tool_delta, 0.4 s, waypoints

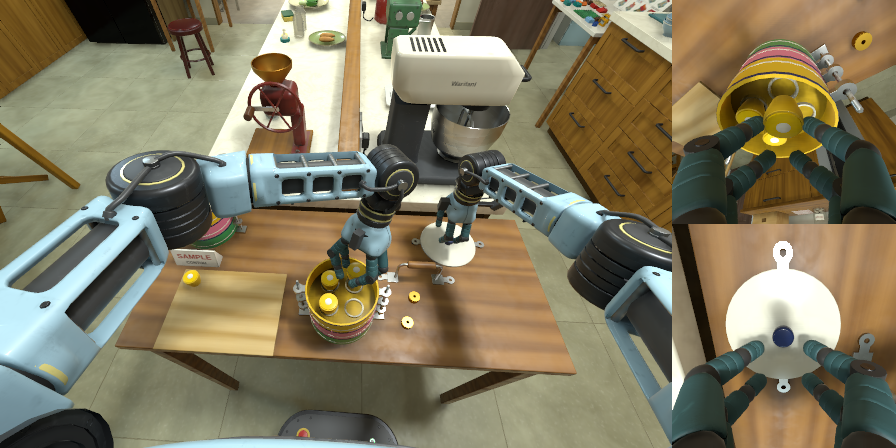R 296 622 447, 0 100 0, -5 0 -100, 36, tips 18 -26 131, 19 26 131, -19 26 131, -19 -26 131. L 31 505 261, -23 93 -30, 79 0 -61, 32, tips 19 24 131, 19 -25 131, -19 -15 129, -19 13 129. Base. Head 4 53. Camera 683, 0 80 60, 100 0 0

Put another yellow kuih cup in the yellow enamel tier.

R499500500502500500499i500500500m500500500r500500500 L513500534500500500485t500495499i500509498m500501500r500500500 B500501501 E500500
